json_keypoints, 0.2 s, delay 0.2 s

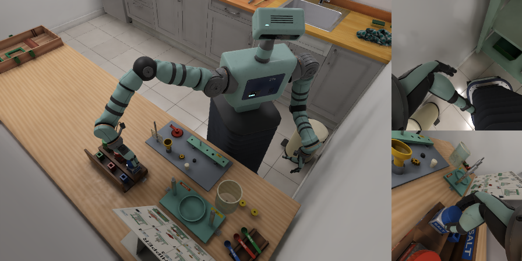R 209 -652 973, 0 0 -100, 82 57 0, 36, tips 13 15 104, 17 64 105, 3 63 105. L 308 154 755, -48 -43 -77, -69 -35 63, 81, tips 13 10 103, 18 -89 104, 3 -90 105. Base. Camera 813 -553 1896, -60 19 -78, 28 96 2
{"right": {"points": [209.2, -652.0, 1093.4, 185.7, -667.5, 973.5, 231.6, -635.9, 973.4], "thumb": [12.9, 15.1, 104.4], "index": [17.1, 63.9, 105.2], "middle": [3.2, 62.9, 104.9]}, "left": {"points": [364.7, 205.4, 847.2, 272.7, 136.0, 786.8, 342.6, 171.2, 723.6], "thumb": [12.7, 10.3, 103.3], "index": [17.8, -89.0, 104.3], "middle": [3.4, -89.5, 105.3]}, "base": [0.0, 0.0, 0.000]}

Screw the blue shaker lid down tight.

{"right": {"points": [207.5, -650.5, 1092.3, 187.0, -647.7, 972.4, 227.7, -652.5, 972.3], "thumb": [15.5, 45.8, 95.1], "index": [16.7, 42.0, 99.3], "middle": [3.7, 53.5, 102.5]}, "left": {"points": [364.7, 205.4, 847.3, 272.6, 136.0, 787.0, 342.5, 171.1, 723.8], "thumb": [12.7, 10.2, 103.3], "middle": [3.4, -89.4, 105.3]}, "base": [-0.1, 0.0, 0.000]}
